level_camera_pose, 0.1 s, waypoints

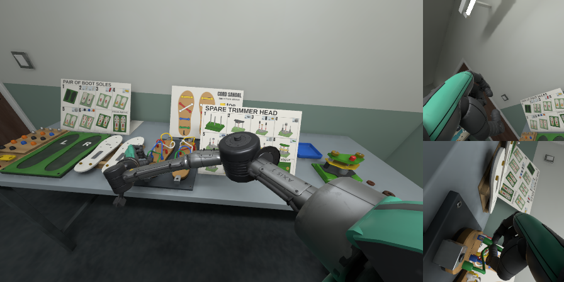R -242 401 462, 44 41 80, -87 -2 49, 0, tips 18 37 106, 19 52 108, 6 45 63, -10 43 56, -22 42 51. L -398 -128 186, -33 65 68, 29 76 -59, 15, tips 17 -26 106, 17 -68 108, 7 -43 74, -10 -40 66, -21 -39 59. Base. Head -27 28. Camera 470, 3 56 83, 100 -5 0
R439600365544541580413498549000t500500500i500500500m500500500r500500500l500500500 L400468297467565568529576441015t500500500i500500500m500500500r500500500l500500500 B500500500 E500500

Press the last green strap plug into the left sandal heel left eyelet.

R439602365544541580413499549000t501509495i502491494m500499502l501498501 L401468296467565568529576441015l501500500 E503500
